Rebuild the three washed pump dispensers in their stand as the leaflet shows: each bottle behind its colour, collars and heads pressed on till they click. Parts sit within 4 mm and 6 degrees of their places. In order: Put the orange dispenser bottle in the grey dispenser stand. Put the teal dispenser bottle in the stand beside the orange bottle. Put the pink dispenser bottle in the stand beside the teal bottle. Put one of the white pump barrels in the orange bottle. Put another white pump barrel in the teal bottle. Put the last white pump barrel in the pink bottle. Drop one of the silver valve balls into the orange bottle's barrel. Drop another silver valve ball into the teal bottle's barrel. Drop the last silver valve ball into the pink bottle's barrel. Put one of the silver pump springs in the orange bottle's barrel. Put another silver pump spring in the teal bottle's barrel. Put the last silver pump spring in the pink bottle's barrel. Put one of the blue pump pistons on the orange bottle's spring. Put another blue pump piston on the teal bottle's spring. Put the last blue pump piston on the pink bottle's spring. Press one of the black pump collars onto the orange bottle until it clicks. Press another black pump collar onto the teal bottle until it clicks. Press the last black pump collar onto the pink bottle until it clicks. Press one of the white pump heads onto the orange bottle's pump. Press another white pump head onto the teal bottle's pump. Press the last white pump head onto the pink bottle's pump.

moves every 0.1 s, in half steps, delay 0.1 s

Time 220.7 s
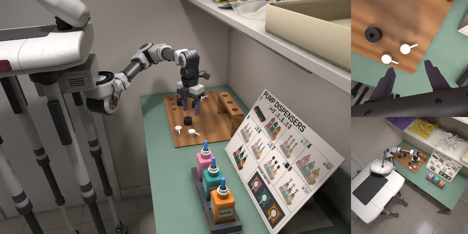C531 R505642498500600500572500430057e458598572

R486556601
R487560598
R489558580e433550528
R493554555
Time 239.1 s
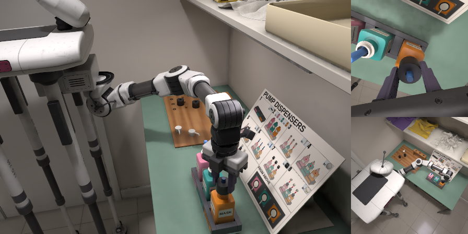C531 R522637384500600499571499430039e497593471

hold
R500506500
R500512500
R500512500
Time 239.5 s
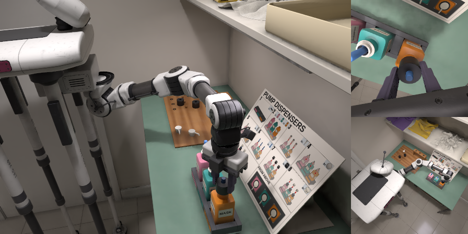C531 R522637384500600500571500430039e496593470

hold
hold
hold
R500504500
R500500500
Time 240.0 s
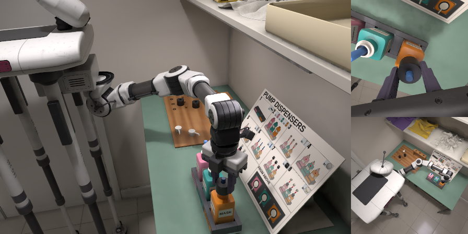C531 R522637384501600500571499430039e497593470

R501498499
hold
R501506501
R501512501
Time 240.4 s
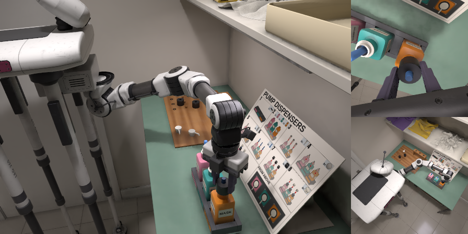C531 R522637384500600500571500430039e496593470

R501512501
hold
hold
R501504501
R501498501
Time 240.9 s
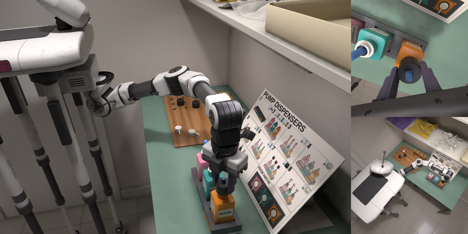C531 R522637384500600500571500430039e496593470

hold
hold
R500506500
R500512500
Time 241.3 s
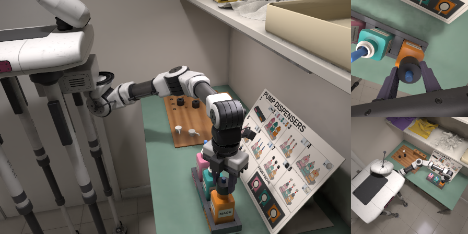C531 R522637384500600500571500430039e496593470

hold
hold
R501506501
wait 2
R500502500
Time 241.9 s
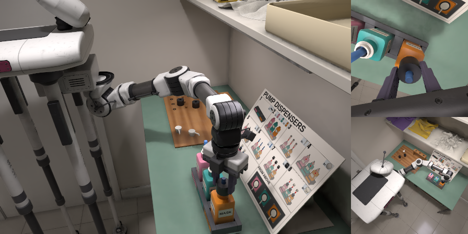C531 R522638384500600500571500430039e497593470

R500498500
R500498500501500499500
R497498500
R497502500
R500506500
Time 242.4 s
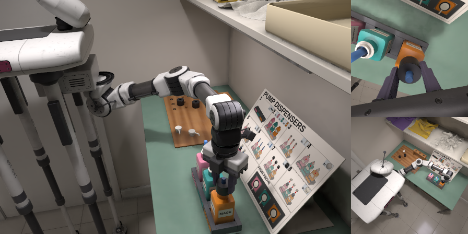C531 R522638384500600500571500430039e496593470

R500508500
R500504500
hold
hold
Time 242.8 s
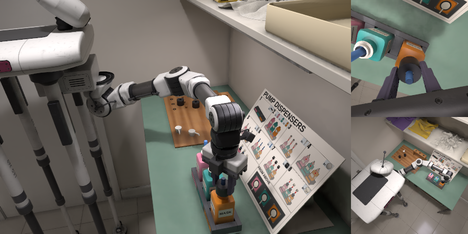C531 R522639384500600500571500430039e497593470

R500510500
R500518500
R500524500
R500524500
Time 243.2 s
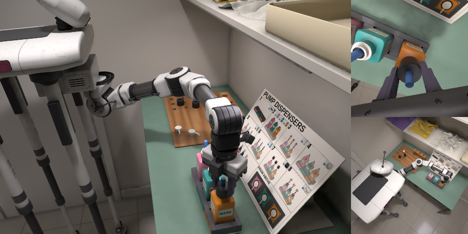C531 R522641384500600500571500430039e497594471

R500522500
R500528500
hold
hold
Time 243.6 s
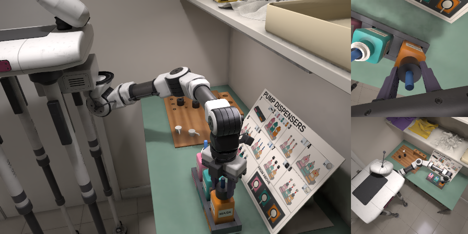C531 R522642384501600499571499430039e497595471

hold
R501516501
R501504501
R501498501
R500494500
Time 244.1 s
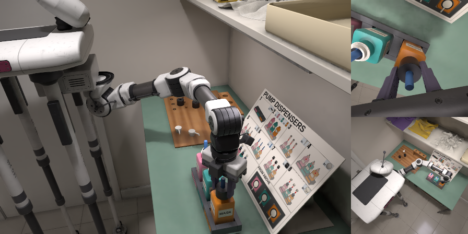C531 R522642384500600500571500430039e497595471

R500492500
hold
hold
hold
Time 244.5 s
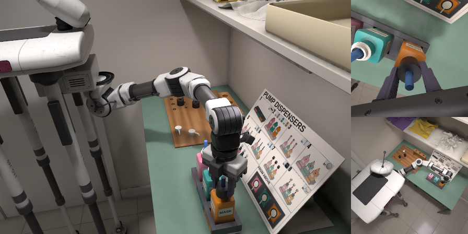C531 R522641384500600500571500430039e497594471

R500504500
R500506500500500500514
R500506500
hold
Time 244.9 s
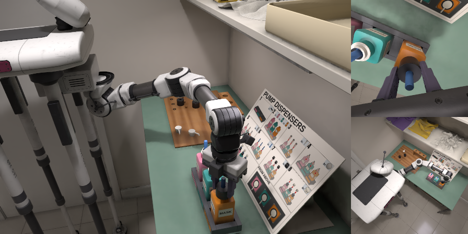C531 R522641384500600500571500430039e497594471

hold
hold
hold
R500496500
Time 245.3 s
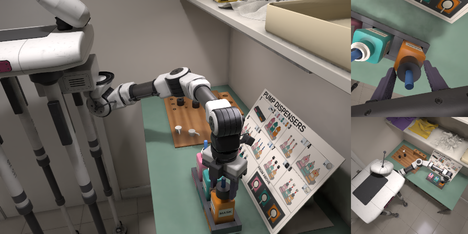C531 R522642384500600500571500430053e497595471

R500474500
R498448504
R499426520
R499420541
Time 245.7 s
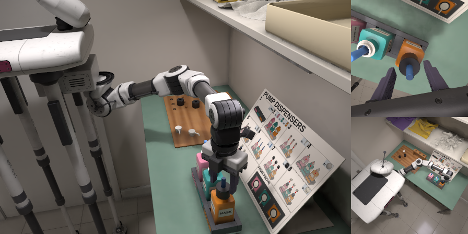C531 R522635385500600500571500430053e496592470

R498432569
R495450590500500500503
R495470607
R494486616
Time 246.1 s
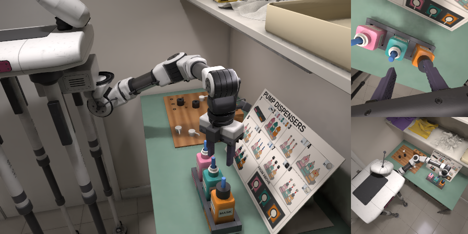C531 R521622399501600500571499430053e496585482

R494500619e501500618
R494506619
R496512617
R496514617
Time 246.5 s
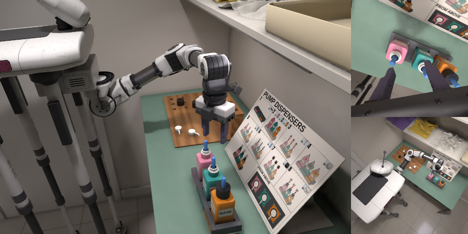C531 R520622423501600500571499430056e496583506

R493516617500500503500
R493518617
R494520616e465524602
R494522616e461528597
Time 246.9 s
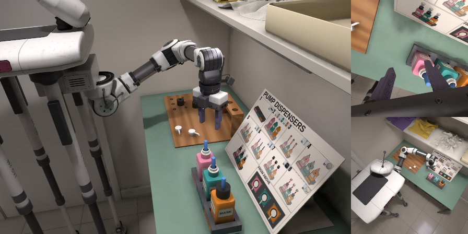C531 R519625447500600500571499430056e490585528

R494526616e456530594
R493526614e449528589
R494528613e445532585
R494528613e441532581
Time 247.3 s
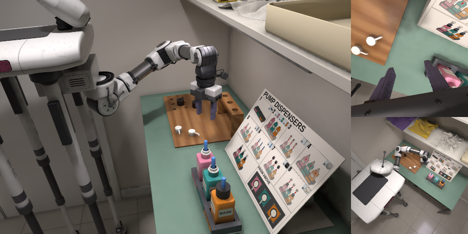C531 R518630470500600500571500430056e481591548

R494530613e434528576
R494532613e420504570
R494532613e418502561
R494530613
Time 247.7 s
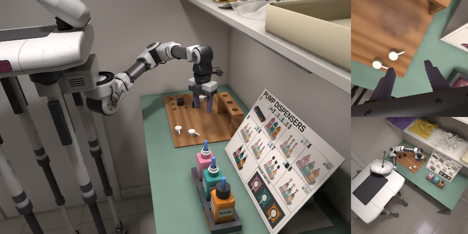C531 R518636493500600500571500430056e467596564

R494532613
R494532613
R493532612e420502537
R493532612e422496530
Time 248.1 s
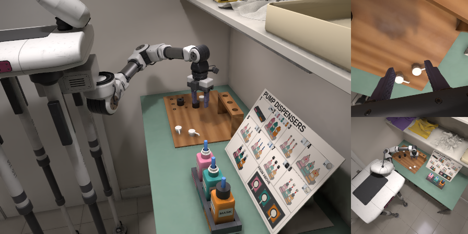C531 R517643516500600500571500430056e452600575

R494530613e432510526
R496532612
R496532612
R494532613
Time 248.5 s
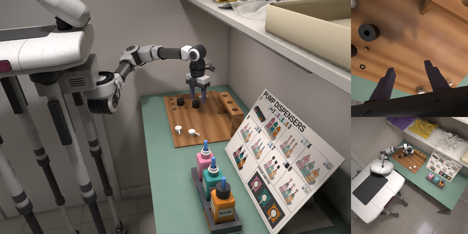C531 R516649539500600500571500430056e438603581

R493532612
R493534606
R496538579
R499538550
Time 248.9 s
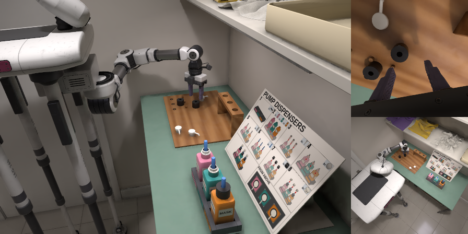C531 R515656561500600500571500430056e428608584

R500526521
hold
R500500500
hold
R500502500
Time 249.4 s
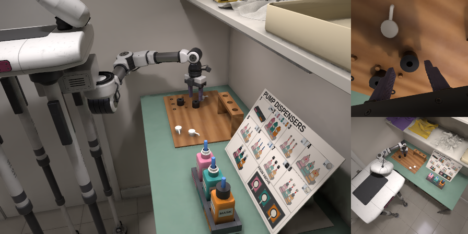C531 R515660566500600500571500430056e426611585

R500512500
R501524499
R501530499
R501532499
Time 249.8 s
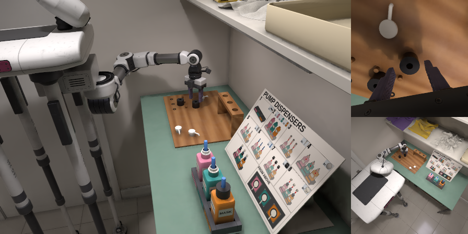C531 R515663566500600500571500430056e426612585

R500530500
R500528500
R500518500
hold
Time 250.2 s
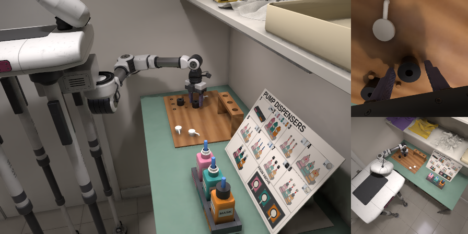C531 R515669565500600500571500430056e426614585

hold
R500500500500500500473
hold
hold
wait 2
